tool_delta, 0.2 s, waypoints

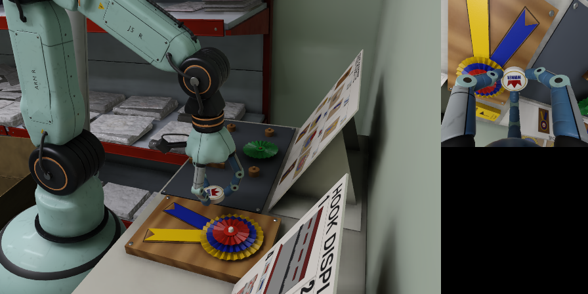R -35 427 579, 0 100 1, 45 -1 89, 42, tips 0 -30 146, 26 14 146, -24 14 146. Camera 498, -2 49 87, 100 5 0

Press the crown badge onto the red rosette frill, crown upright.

R463469502501500522486t500512496i483491493m516491493
